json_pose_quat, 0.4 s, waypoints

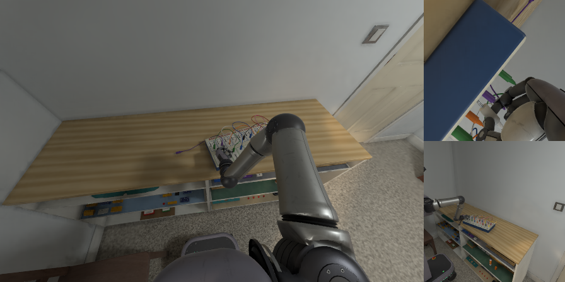R 527 -149 73, 72 -64 -27, 66 75 0, 1, tips 15 28 90, 16 46 91, 5 38 53, -8 36 47. Base. Head -8 52. Camera 125 -12 673, 61 -8 -79, -14 -99 0
{"arm": {"position": [0.527, -0.149, 0.073], "rotation": [0.566, 0.282, 0.744, -0.216], "gripper": 0.001, "thumb": [0.015, 0.028, 0.090], "index": [0.016, 0.046, 0.091], "middle": [0.005, 0.038, 0.053], "ring": [-0.008, 0.036, 0.047]}, "base": [0.000, 0.000, 0.000], "head": [-0.140, 0.909]}

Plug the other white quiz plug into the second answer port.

{"arm": {"position": [0.524, -0.146, 0.071], "rotation": [0.565, 0.282, 0.744, -0.216], "gripper": 0.000, "thumb": [0.017, 0.043, 0.083], "index": [0.020, 0.031, 0.080], "middle": [0.005, 0.037, 0.053], "ring": [-0.008, 0.035, 0.047]}}
